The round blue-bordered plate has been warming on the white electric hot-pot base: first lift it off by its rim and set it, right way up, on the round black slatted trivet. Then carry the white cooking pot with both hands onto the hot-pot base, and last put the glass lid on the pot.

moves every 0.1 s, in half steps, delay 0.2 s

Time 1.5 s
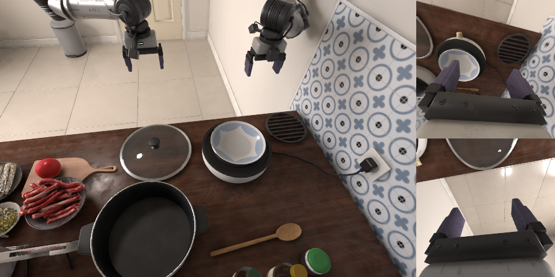C551 R454605409500600500402500479094e381567444 L554605408500600500598500521094e594588473

hold
L498502498
L490510496496494504500
L478522489488484507500
L465536480481476513500e471540521
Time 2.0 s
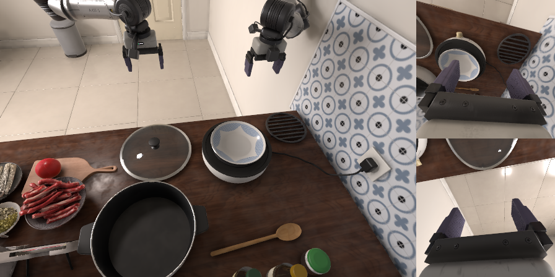C551 R454605409500600500402500479094e381567444 L554605408500600500598500521094e594588473

L455546474475466519500e457554530
L447552470469456525500e446562542
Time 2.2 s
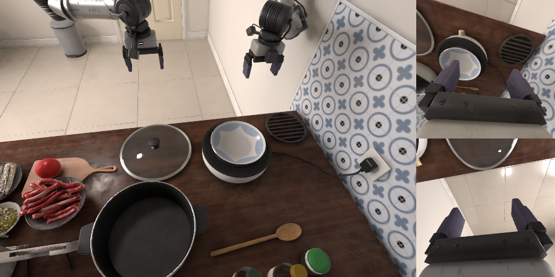C551 R455605409500600500402500479094e381567444 L552607407497600496597504526094e593590474

L447556470467450529500e440566553
L453558472465444531500e433570563
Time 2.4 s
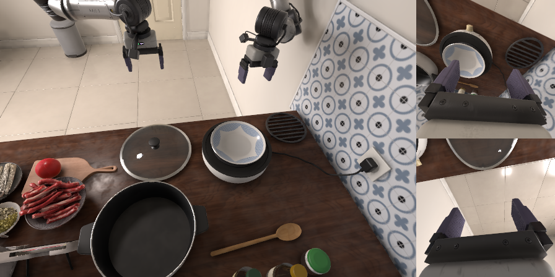C551 R454605409500600500402500479094e381567444 L547612404491599487592513536094e588596477

L463556476465438533500e427568573
L473552483465438535500e423562579
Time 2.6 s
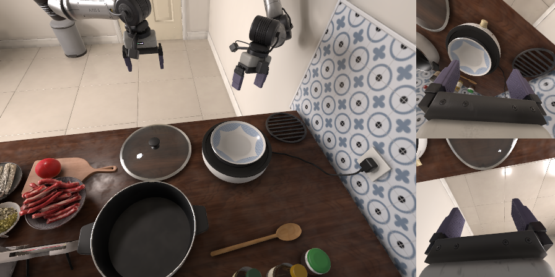C551 R454605409500600500402500479094e381567444 L541618400485595473582527550094e581603482

L486548491467440533500e422554583
L498546502469442529500e426546583
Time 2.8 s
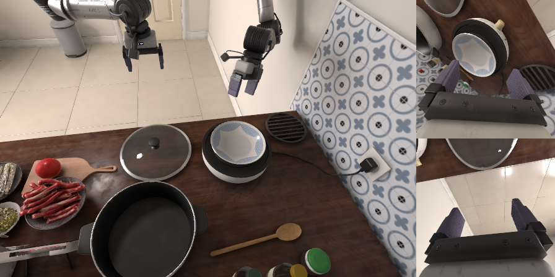C551 R454605409500600500402500479094e381567444 L537624398482589458565543563094e574610489

L506540510473448525500e433536579
L511536516477456521500e439526571
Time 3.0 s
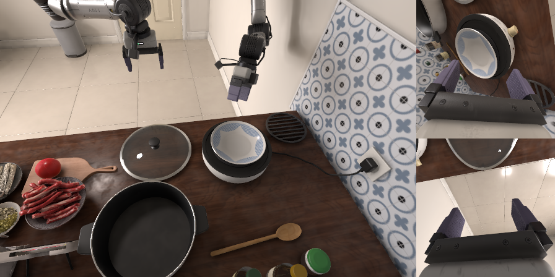C551 R454605409500600500402500479094e381567444 L535629396482580443544558569094e566616498

L513530519481464515500
L511522516488474509500
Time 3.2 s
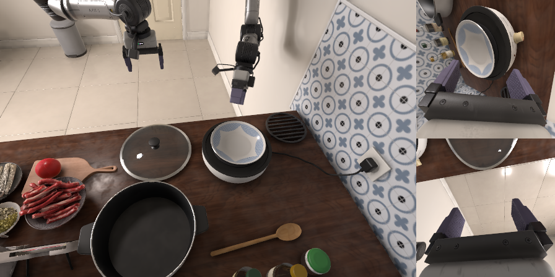C551 R454605409500600500402500479094e381567444 L536634397487573433524568569094e558620506

L508512510492486506500
L504504504496494502500
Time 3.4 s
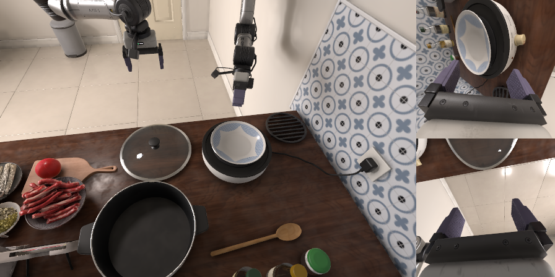C551 R454605409500600500402500479094e381567444 L537637400492567426510574567094e553622513

hold
hold
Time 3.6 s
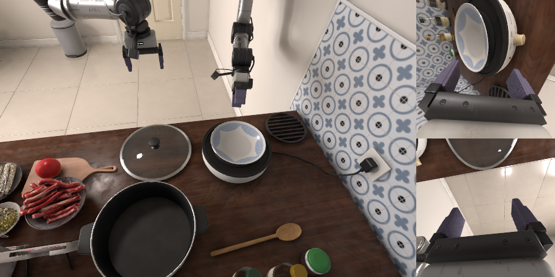C551 R454605409500600500402500479094e381567444 L538638401495565424504576565094e550622516

L498506494500500500460
L499510486500500500460
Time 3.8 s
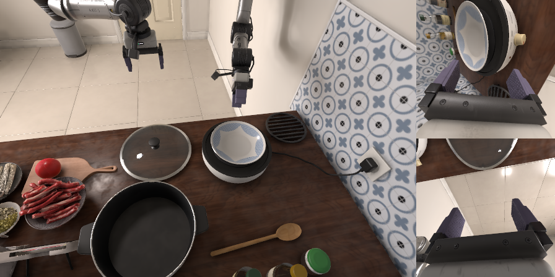C551 R454605409500600500402500479094e381567444 L538639401496564424504577564094e550622517

L501514482500500500460
L501516482
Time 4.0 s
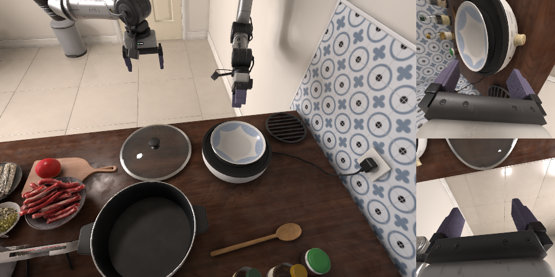C551 R454605409500600500402500479094e381567444 L538639401496564424504577564094e550622516

L499516482
L499516480500500500460
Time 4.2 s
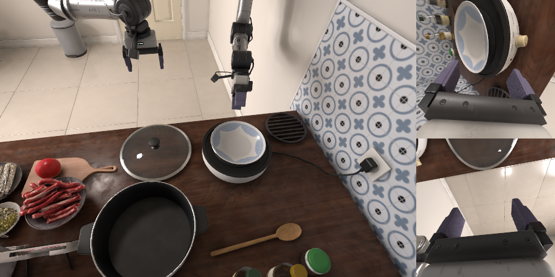C551 R454605409500600500402500479094e381567444 L538640399496564424504577564094e549622514

L499516480500500500460
L499516480500500500460
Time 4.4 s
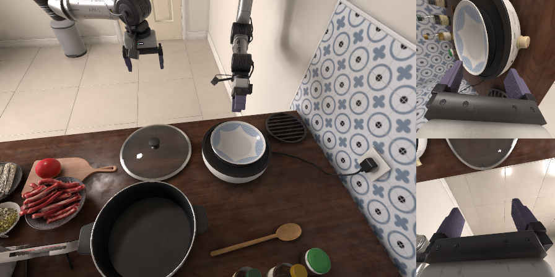C551 R454605409500600500402500479094e381567444 L538642397496564424504577564078e549622513

L499516480500500500460
L499516482500500500467
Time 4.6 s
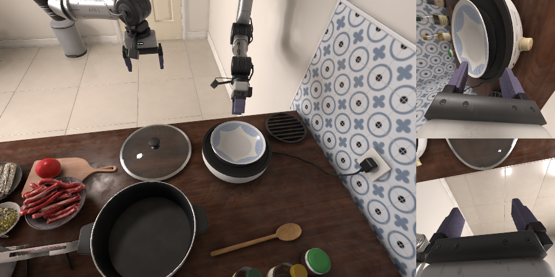C551 R454605409500600500402500479094e381567444 L538644394496564424504577564060e549621511

L499516482
L499516480
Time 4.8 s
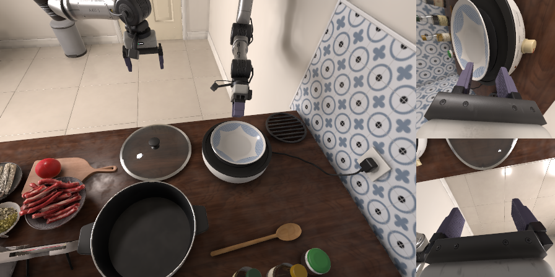C551 R454605409500600500402500479094e381567444 L538646392496564424504577564042e549621509

L499516480
L499516482
